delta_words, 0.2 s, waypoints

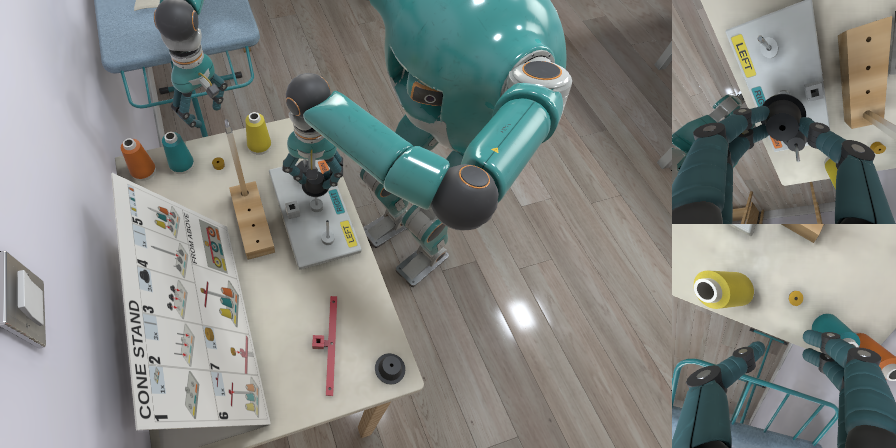R -269 833 750, 1 100 0, -72 0 -70, 41, tips 0 -30 145, 12 29 146, -12 29 146. L -28 840 583, 2 100 1, -100 2 2, 30, tips 0 24 145, 12 -24 146, -12 -23 146. Base. Camera 964, 2 87 49, 100 -2 0

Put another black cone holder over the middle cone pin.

R right 0 close 1t500500500i500499500m500500500 L down 6 close 15t500489497i500509498m500508498 B500500500
